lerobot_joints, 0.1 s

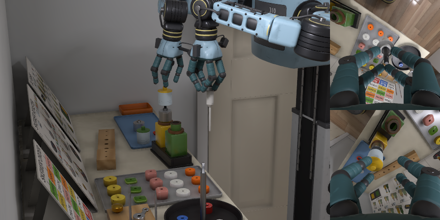R joints 95 17 -90 92 87 -98 37, 467 -30 1090, 10 -14 -98, 79 61 -1, 44, tips 19 -30 131, 19 30 131, -19 30 131, -19 -30 131. L joints 89 56 -76 112 94 -102 -8, 441 216 1123, 0 -1 -100, -43 90 -1, 16, tips 18 17 130, 19 -15 130, -19 -8 128, -19 7 128. Torso joints 787. Base. Camera 1055 1569 1521, -33 -90 -30, -94 35 -2
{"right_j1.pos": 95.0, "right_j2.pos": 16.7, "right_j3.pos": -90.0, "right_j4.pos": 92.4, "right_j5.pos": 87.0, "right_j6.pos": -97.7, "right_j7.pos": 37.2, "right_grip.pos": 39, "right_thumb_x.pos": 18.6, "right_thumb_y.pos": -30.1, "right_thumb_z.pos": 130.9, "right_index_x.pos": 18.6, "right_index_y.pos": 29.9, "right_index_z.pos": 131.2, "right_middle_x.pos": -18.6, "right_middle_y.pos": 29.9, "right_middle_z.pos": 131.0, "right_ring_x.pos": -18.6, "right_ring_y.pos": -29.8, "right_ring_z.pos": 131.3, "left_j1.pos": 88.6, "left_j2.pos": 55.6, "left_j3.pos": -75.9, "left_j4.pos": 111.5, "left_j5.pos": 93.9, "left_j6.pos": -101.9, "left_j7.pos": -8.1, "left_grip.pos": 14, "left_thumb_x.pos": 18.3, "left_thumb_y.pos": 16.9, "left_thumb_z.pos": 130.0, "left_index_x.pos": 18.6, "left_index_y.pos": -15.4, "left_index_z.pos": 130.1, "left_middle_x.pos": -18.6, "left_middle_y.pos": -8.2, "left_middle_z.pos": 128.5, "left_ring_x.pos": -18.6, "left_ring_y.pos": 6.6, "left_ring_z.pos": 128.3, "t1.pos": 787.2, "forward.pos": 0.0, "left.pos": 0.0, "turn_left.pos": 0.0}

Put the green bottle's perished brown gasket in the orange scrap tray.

{"right_j1.pos": 92.7, "right_j2.pos": 8.3, "right_j3.pos": -92.3, "right_j4.pos": 85.5, "right_j5.pos": 84.8, "right_j6.pos": -96.2, "right_j7.pos": 45.9, "right_grip.pos": 39, "right_thumb_x.pos": 19.2, "right_thumb_y.pos": -30.5, "right_thumb_z.pos": 130.6, "right_index_x.pos": 18.6, "right_index_y.pos": 29.8, "right_index_z.pos": 131.3, "right_middle_x.pos": -18.6, "right_middle_y.pos": 29.8, "right_middle_z.pos": 131.1, "right_ring_x.pos": -18.6, "right_ring_y.pos": -29.8, "right_ring_z.pos": 131.4, "left_j1.pos": 88.4, "left_j2.pos": 56.6, "left_j3.pos": -75.9, "left_j4.pos": 111.7, "left_j5.pos": 93.8, "left_j6.pos": -102.2, "left_j7.pos": -8.9, "left_grip.pos": 1, "left_thumb_x.pos": 18.3, "left_thumb_y.pos": 13.3, "left_thumb_z.pos": 129.0, "left_index_x.pos": 18.6, "left_index_y.pos": -9.4, "left_index_z.pos": 128.1, "left_middle_x.pos": -18.6, "left_middle_y.pos": -7.2, "left_middle_z.pos": 128.2, "left_ring_x.pos": -18.6, "left_ring_y.pos": 6.2, "left_ring_z.pos": 128.0, "t1.pos": 787.8, "forward.pos": 0.0, "left.pos": 0.0, "turn_left.pos": 0.0}
